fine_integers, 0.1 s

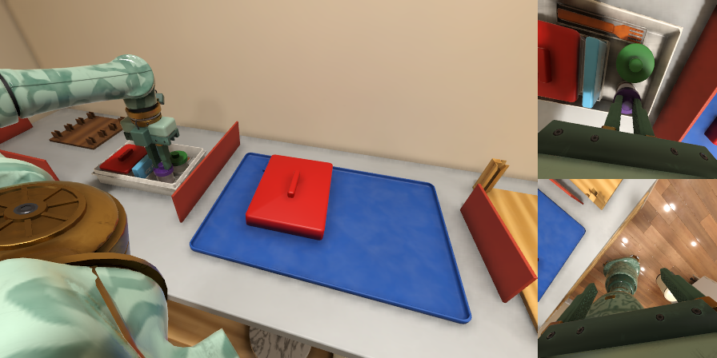R 383 -151 293, 0 0 -100, 0 -100 0, 110. L 260 643 72, 0 -1 -100, 61 -79 1, 18. Base. Head 52 40. Camera 144 67 461, 48 60 -64, 78 -62 0
38272,-15131,29298,31414,4,-20,11000,25980,64263,7190,29645,10076,2,1828,0,0,0,8995,7003

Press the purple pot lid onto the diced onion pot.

38278,-15153,29291,31416,3,-14,11000,25865,64249,6449,29686,10091,117,31,21,-2,-3,8988,7003
